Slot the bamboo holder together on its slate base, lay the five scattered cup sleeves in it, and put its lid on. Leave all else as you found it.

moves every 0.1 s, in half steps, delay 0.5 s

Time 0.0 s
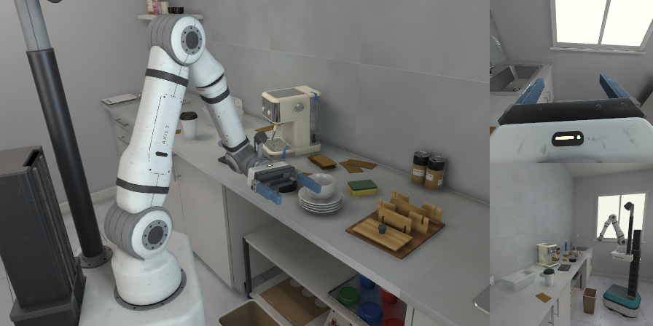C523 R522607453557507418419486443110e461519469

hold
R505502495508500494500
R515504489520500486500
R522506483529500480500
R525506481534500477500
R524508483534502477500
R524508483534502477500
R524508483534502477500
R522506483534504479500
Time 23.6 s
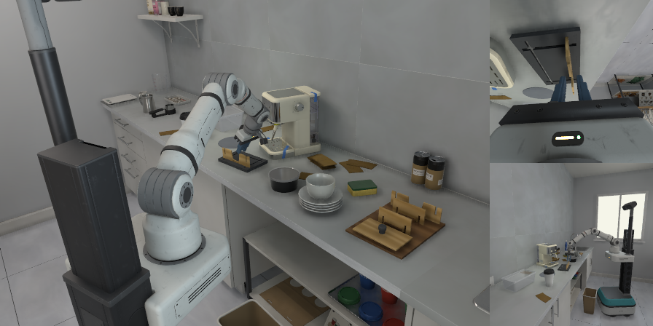C523 R484659656466586538424498435020e474564557

R563502457492540498500
R563504457492542498500
R563502457495542497500
R561500457497540497500
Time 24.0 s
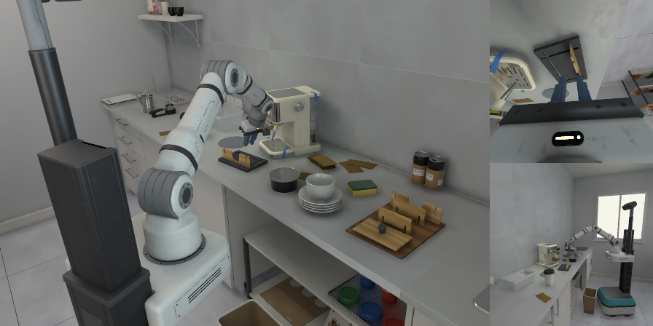C523 R496656648476589539410495457030e476556551

R563500457498540498500
R564500455498542500500
R563500457500542498500
R563500457500540498500
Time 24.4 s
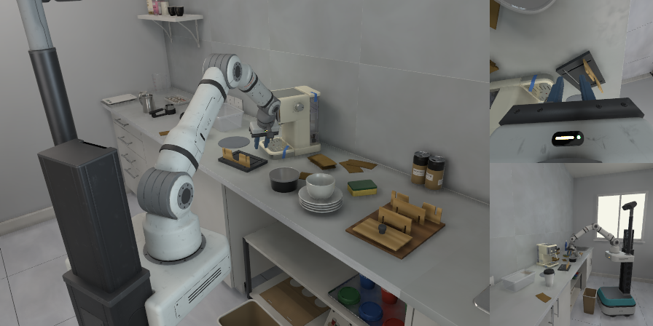C523 R509656640489591539401495485030e479551546

R563502457502540498500
R564502455502542498500
R562502453502542498500
R562500455502540500500
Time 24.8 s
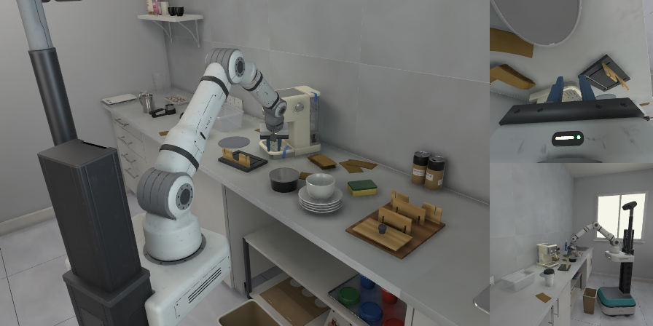C523 R520656632500592540401496511030e481547542

R564502453502540502500
R566502453502542502500
R564502451500542502500
R563504451500540502500
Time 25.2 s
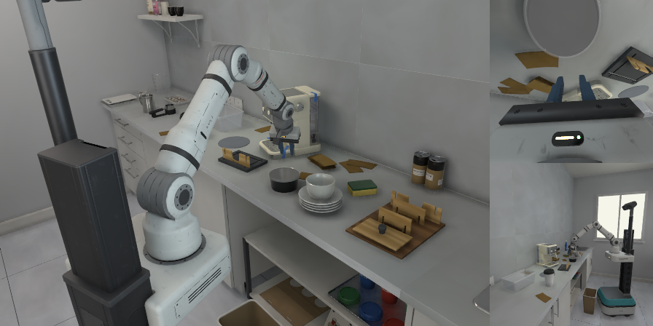C523 R534657622515591539409496542030e484545537

R562504453499540504500
R563504451497542503500
R563504451497542503500
R563506451498542502500
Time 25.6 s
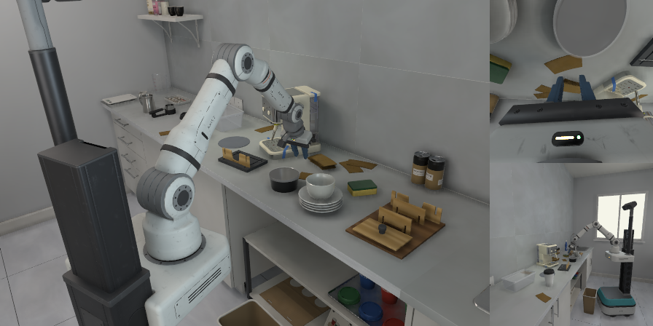C523 R548657612524591534425495566030e488545534

R563506451496542501500
R561504450496542501500
R559504450496540501500
R561504450496540501500
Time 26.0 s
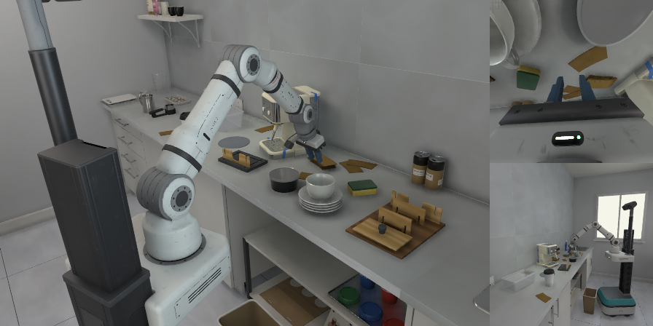C523 R559658603530592526444494583030e493546532

R560504452494540501500
R558506452492542498500
R559506450493542496500
R559506450493540496500
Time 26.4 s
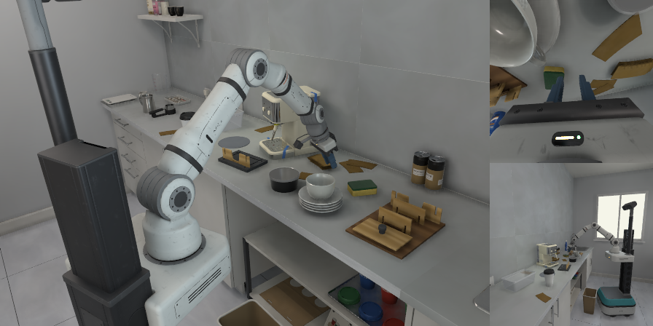C523 R571659593535593515471496596030e498549531

R559504450493540494500
R558504452494540492500
R556504451492540492500
R558504452492538490500
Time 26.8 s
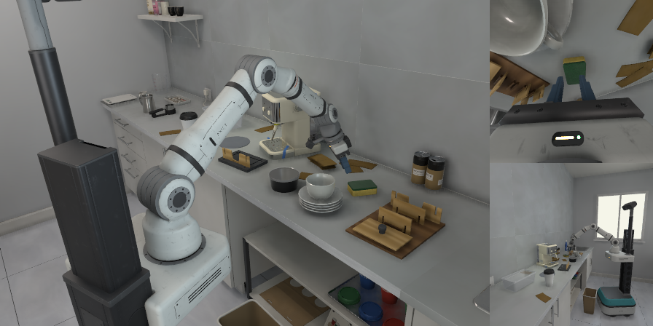C523 R585661582537593498503501600030e504555530

R558504452492538488500
R559504450493538486500
R557504449493538486500
R556504451493538484500
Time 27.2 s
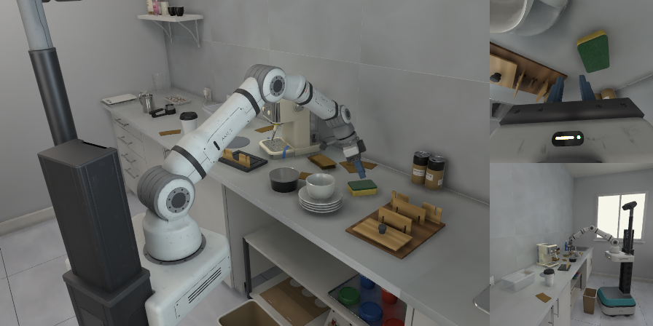C523 R597662572538591482531505595030e510563530

R556504451494538482500
R556504451494536482500
R553502455494532482500
R535500471495520487500
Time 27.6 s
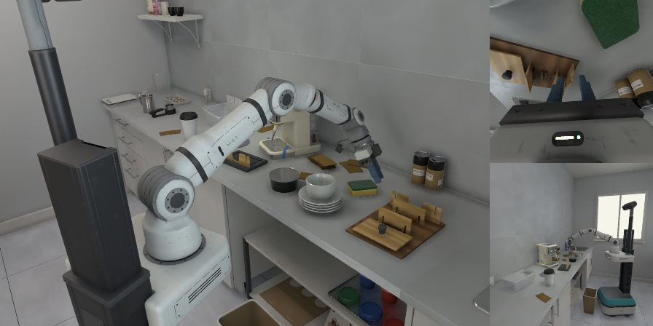C523 R609663562539586467556506583030e517574530

R513500489
hold
hold
R502526502
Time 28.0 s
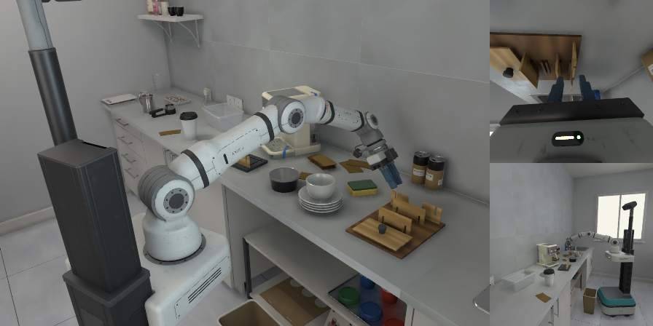C523 R619663553539580455574502567030e523589529

R502552502
R502566500500500502500
R502556500
R500534500
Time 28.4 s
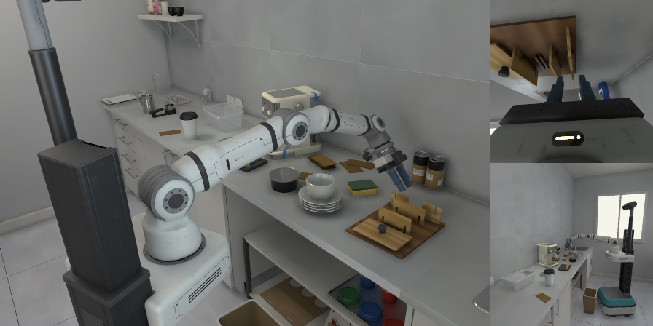C523 R622663551540578451578500563030e524592529

hold
hold
R498500500500500500470
hold
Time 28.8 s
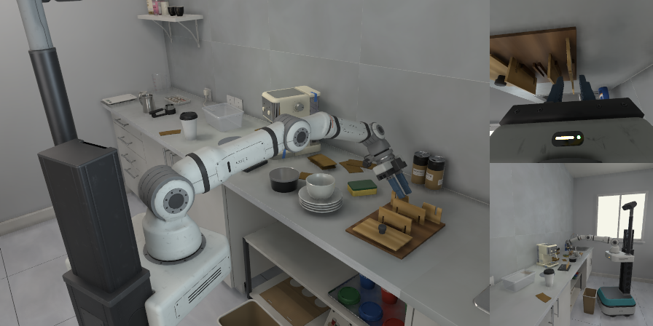C523 R622673551539578451578500563030e525601530

R500500500
hold
hold
hold
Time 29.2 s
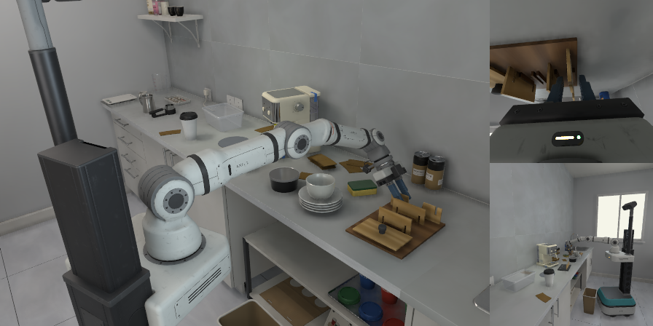C523 R622676551539578451578500563030e525602530

hold
hold
hold
hold
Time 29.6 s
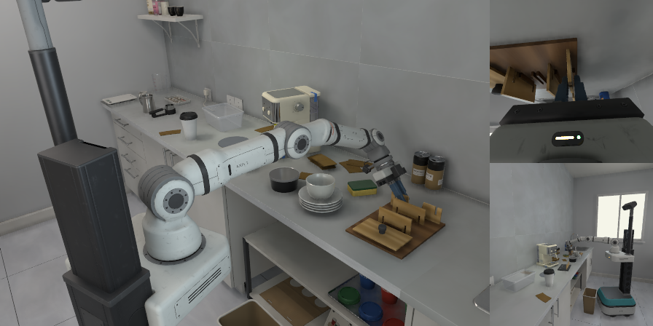C523 R622676551539578451578500563005e525602530

R500468498
R498434500
R496400499500498500500
R487398501502494502500
R470416505505484505500
R448446511508472510500
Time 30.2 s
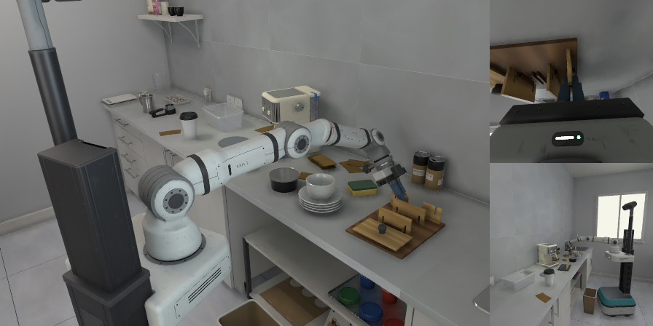C523 R622675551539578451578501563004e525601530

R434466512509464512500
R431474513509464512500
R431478513510464510500
R433478514510464509500
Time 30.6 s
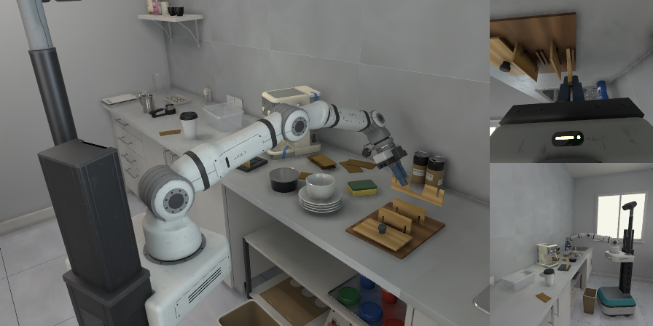C523 R620656552540579454574501567004e521582528

R433478514511462507500
R433478514509462504500
R433478515508462502500
R433476515508462502500
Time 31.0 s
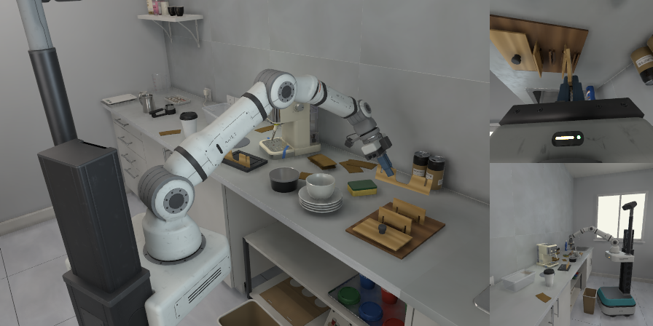C523 R606650554544585471555501584004e511557523

R432476517508460500500
R432476521508460500500
R431478525506460499500
R432478530504462499500
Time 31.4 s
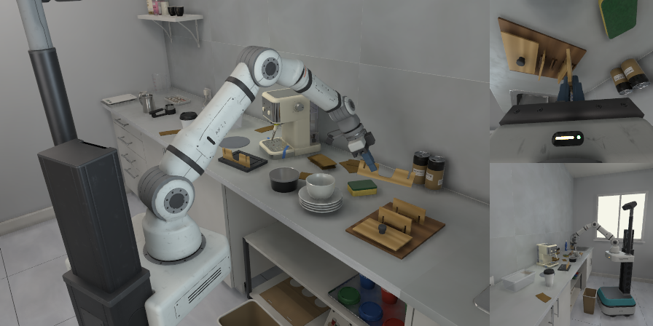C523 R591645558547588491527495596004e501542518

R430480535504462499500
R429480543502460498500
R428482555502460500500
R430484566499460504500
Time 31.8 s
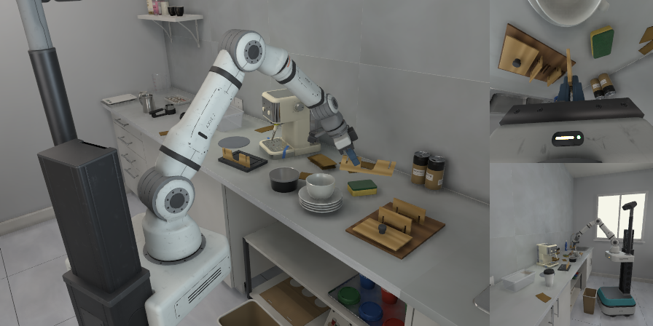C523 R578640562548588507503490599004e491532512

R431490577496462507500
R432492583494462509500
R433496585494460509500
R436494582496460509500
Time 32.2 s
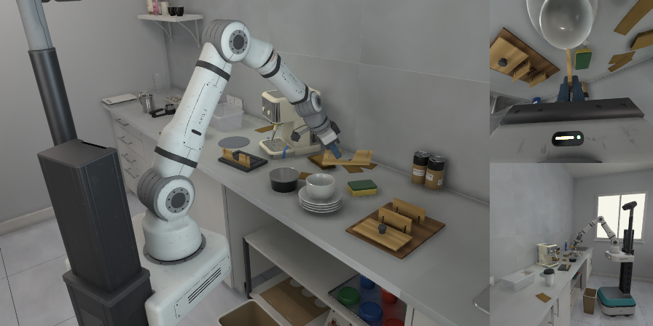C523 R562636572543587524472488595004e483526510

R438496576496460509500
R436496572496460509500
R436496572498460508500
R439494570501460506500
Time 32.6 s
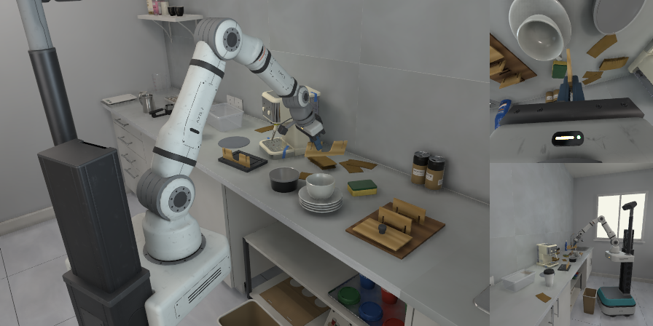C523 R549634589531590530448490585004e479526514

R439496568501462506500
R437496568501462506500
R438496566503460507500
R438494566505460505500
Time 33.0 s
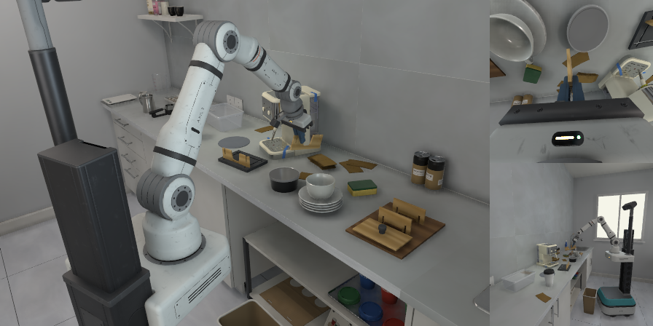C523 R537634602518592534429488570004e478528520

R440494564507460504500
R438496564507460504500
R438494564509462504500
R440494564509462504500
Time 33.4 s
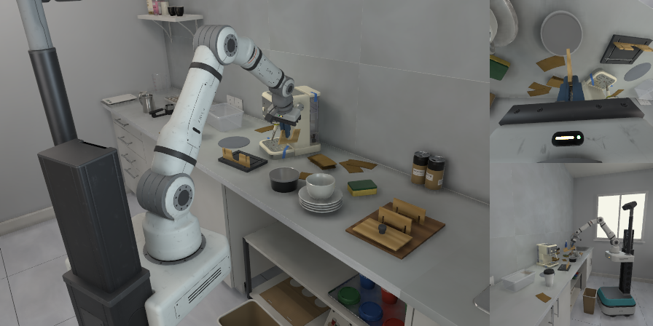C523 R525633616504593537414485548004e477532526

R440494564512462503500
R443498563512462503500
R445504561514462503500
R449508562514462501500
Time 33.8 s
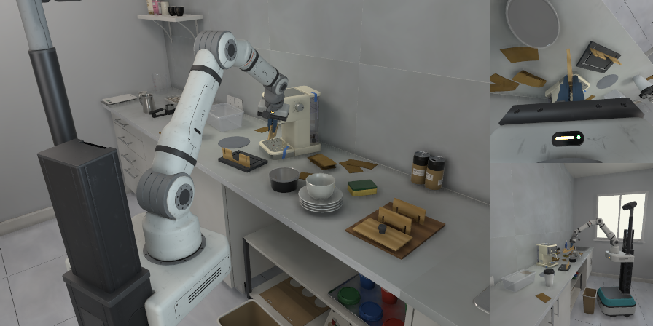C523 R511632631489590542404480518004e476536533

R455516562516464500500
R460524561517464498500
R468536558517464498500
R474546560517464496500
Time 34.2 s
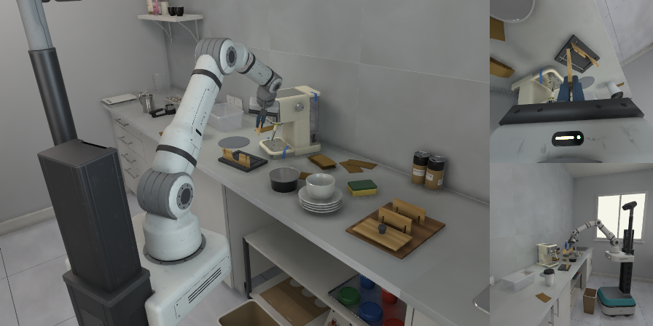C523 R501632642477587544403478493004e475542540

R487560559518466494500
R498574555518466492500
R509588549518468492500
R519598543517472489500
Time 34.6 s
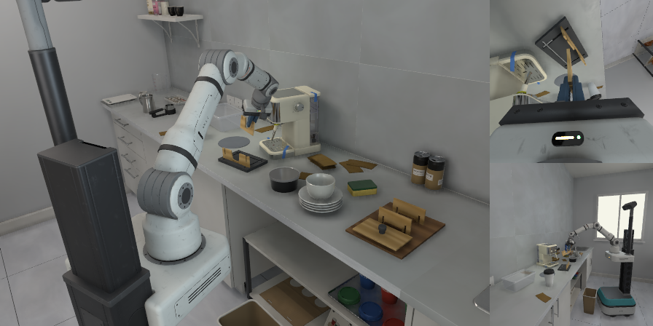C523 R492637655466582545408481466004e476553549

R527596535515478489500
R529584527510482490500
R519552515
hold
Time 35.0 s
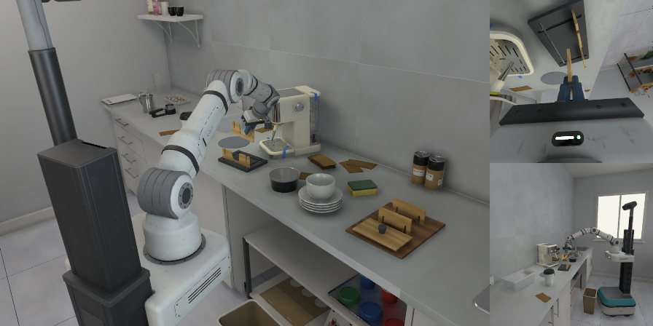C523 R492655667458578546420492440004e480572559

hold
hold
R502512502502500502500
R502524502501498506500
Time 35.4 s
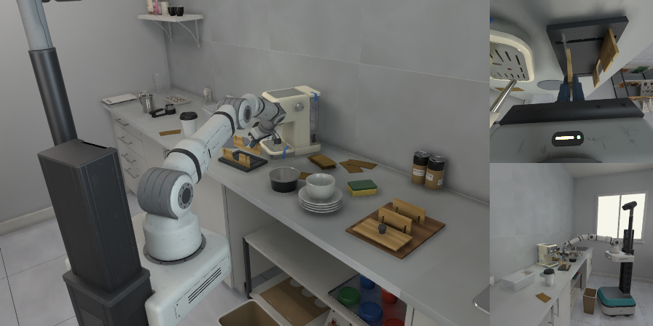C523 R496669671457578545427499432004e483594564

R502526502
R500518502
R498510500
R498508498
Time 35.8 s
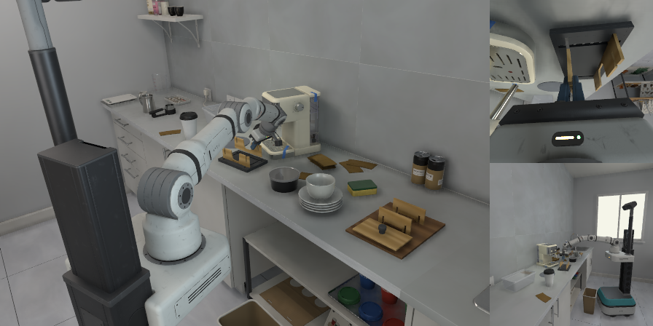C523 R496669672457578546427500432004e484594564

R502506498
R502504498
R500504498497500497500
R498502500495500497500
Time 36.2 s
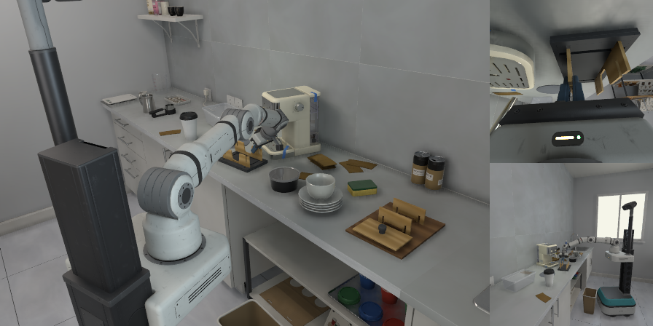C523 R496674672455577546427498431004e484600565

R498504500497500497500
R498506498
R498504498
hold
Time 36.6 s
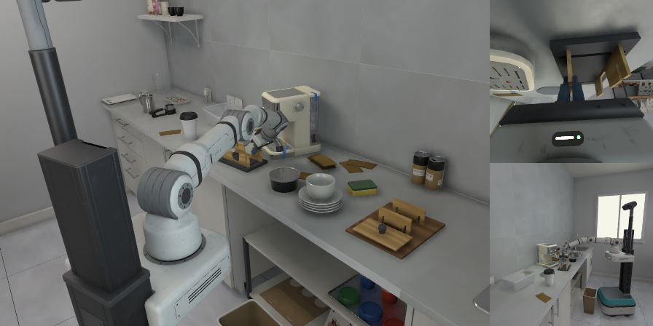C523 R496675672456578545427498432004e484601565

hold
hold
R500500500498500500516
hold
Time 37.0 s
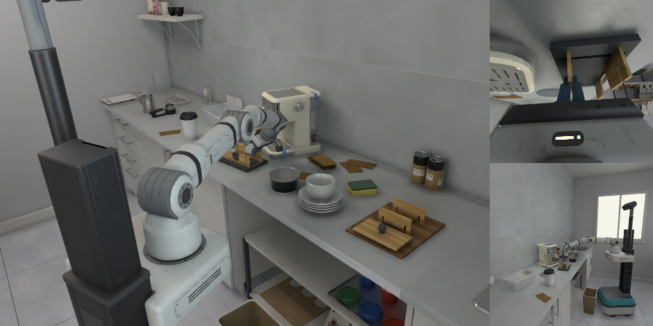C523 R496676672456578544427498432004e484601565

R500500500500500500500
hold
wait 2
R500458498
R501418496
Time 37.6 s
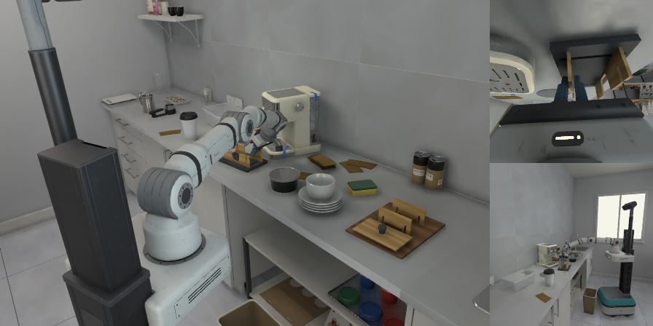C523 R496676672457579544427498432020e484602565

R509392488498506500500
R518408475492514500500
R537440463488524499500
R550476450484532496510
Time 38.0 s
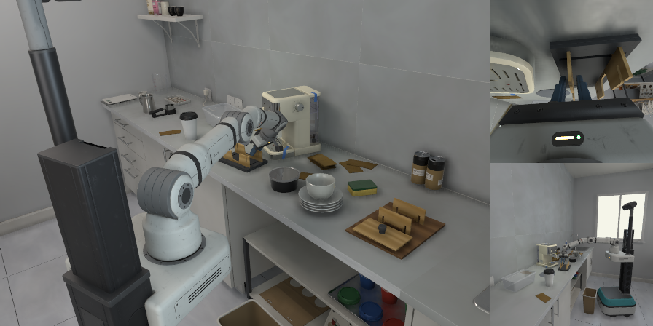C523 R496674672456579544427498432020e484600565

R558498442484536496500
R560502442484538496500
R558502442486538497500
R560502442488540497500
